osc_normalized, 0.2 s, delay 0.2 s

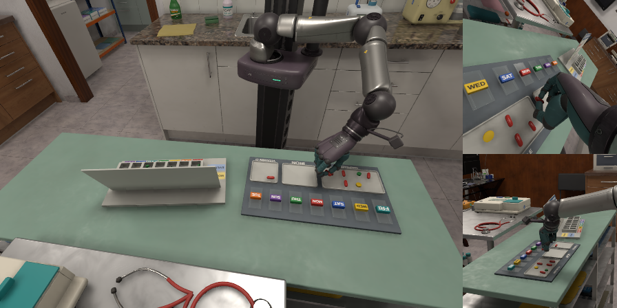R 437 376 850, 3 -3 -100, 79 -61 4, 0, tips 17 34 106, 19 55 108, 6 44 67, -10 41 60, -21 41 54. Base. Camera 988 385 1414, -61 -38 -69, -50 87 -4

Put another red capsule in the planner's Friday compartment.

[0.119, -0.257, 0.002, 0.001, 0.000, 0.066, 1.00, 0.000, 0.000, 0.000, 0.000, 0.000, 0.000, 0.000, 0.000, 0.000, 0.000, 0.000, 0.000, 0.000, 0.000, 0.000, 0.000, 0.000, 0.000]
